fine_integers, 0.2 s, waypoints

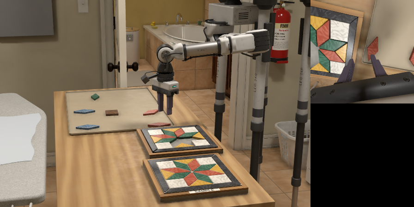R 637 245 83, 0 1 -100, 19 -98 -1, 44. Base. Camera 1436 1832 655, -41 -86 -29, -90 43 0
63673,24508,8273,-31205,-2976,-45,4397,0,0,0

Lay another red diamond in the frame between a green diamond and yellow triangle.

64313,21347,6393,-31389,-1442,27,4397,0,2,0
